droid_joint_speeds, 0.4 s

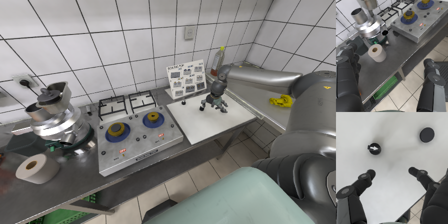R joints 107 71 -118 94 -70 -16 -116, 546 -548 933, 25 -27 -93, -67 -74 4, 67, tips 0 -43 145, 23 102 129, 0 41 147, -23 103 129. L joints 104 143 -75 129 -64 45 134, 280 477 1160, 73 -46 -51, -65 -70 -30, 126, tips 0 76 145, 23 -74 147, 0 -74 147, -23 -74 147. Torso joints 744. Base. Head -24 45. Camera 126 -33 1473, 65 -28 -71, -40 -92 0

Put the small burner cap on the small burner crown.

[-0.09, 0.01, -0.09, -0.63, 0.15, 0.15, -0.13, 0.47, 0.000, 0.000, 0.000, 0.000, 0.000, 0.000, 0.000, 0.000, 0.000, 0.000, 0.000, 0.000, 0.00, 0.00, 0.00, 0.00, 0.00, 0.00, 0.00, 0.00, 0.000, 0.000, 0.000, 0.000, 0.000, 0.000, 0.000, 0.000, 0.000, 0.000, 0.000, 0.000, -0.001, 0.000, 0.000, 0.000, 0.00, 0.00]
